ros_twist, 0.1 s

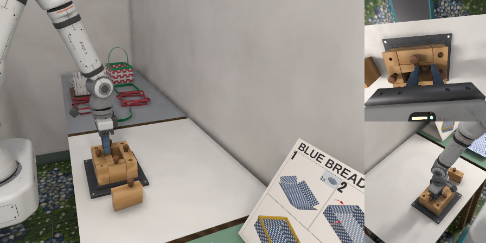R 395 80 97, 0 0 -100, 6 100 0, 28. Camera 235 -789 579, 43 81 -41, 89 -46 2

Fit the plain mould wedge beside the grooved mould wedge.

twist: {linear: {x: 0.001, y: 0.000, z: 0.064}, angular: {x: 0.00, y: 0.00, z: 0.00}}
gripper: {position: 0.034}
